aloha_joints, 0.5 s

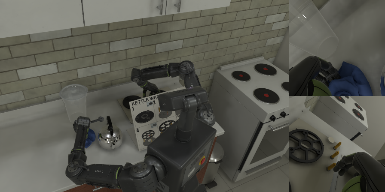R joints 114 39 -128 83 97 -105 155, 485 -360 139, 0 1 -100, -51 -86 -1, 55, tips 15 13 125, 24 83 126, 6 83 125, -10 40 66, -22 39 59. L joints 66 24 -70 75 52 -60 26, 622 76 28, -1 0 -100, -91 40 1, 35, tips 15 -22 124, 21 -72 125, 4 -71 125, -13 -68 122, -28 -71 110. Torso joints 469. Base. Camera -308 676 1206, 49 -60 -63, -75 -66 5
[1.159, 0.424, -1.217, 1.309, 0.902, -1.041, 0.455, 0.36, 0.015, -0.022, 0.124, 0.021, -0.072, 0.125, 0.004, -0.071, 0.125, -0.013, -0.068, 0.122, -0.028, -0.071, 0.110, 1.993, 0.681, -2.227, 1.450, 1.697, -1.834, 2.711, 0.57, 0.015, 0.013, 0.125, 0.024, 0.083, 0.126, 0.006, 0.083, 0.125, -0.010, 0.040, 0.066, -0.022, 0.039, 0.059, 0.469, 0.000, 0.000, 0.000]

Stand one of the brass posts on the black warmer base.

[1.173, 0.426, -1.211, 1.314, 0.913, -1.058, 0.450, 0.42, 0.015, -0.018, 0.124, 0.021, -0.075, 0.126, 0.004, -0.076, 0.125, -0.013, -0.076, 0.122, -0.028, -0.077, 0.109, 1.987, 0.923, -2.297, 1.599, 1.602, -1.791, 2.788, 0.30, 0.015, 0.023, 0.124, 0.024, 0.070, 0.125, 0.006, 0.071, 0.124, -0.010, 0.040, 0.065, -0.021, 0.039, 0.059, 0.469, 0.000, 0.000, -0.001]
